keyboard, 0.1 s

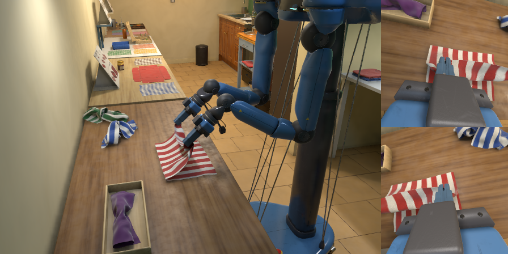R -72 599 1352, -71 69 -14, -20 0 98, 2. L -26 600 1147, -71 69 -15, -20 0 98, 2. Base. Camera 1540, -1 42 91, 100 2 0

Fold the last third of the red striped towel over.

R> d11 f1 w2 L> d11 f2 w2 x2
